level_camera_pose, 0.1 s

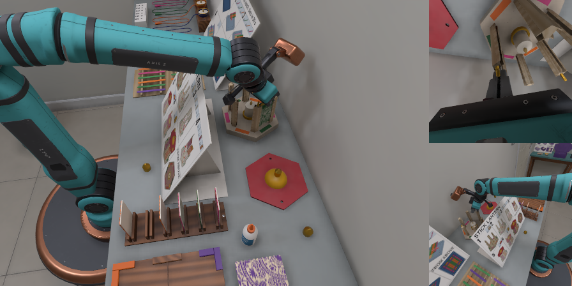R 148 556 587, 41 86 31, -61 0 79, 3. Base. Camera 700, -2 79 61, 100 2 0
R537639397541586531439500579003 B500500500

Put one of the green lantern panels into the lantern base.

R537642397541586531439500579000
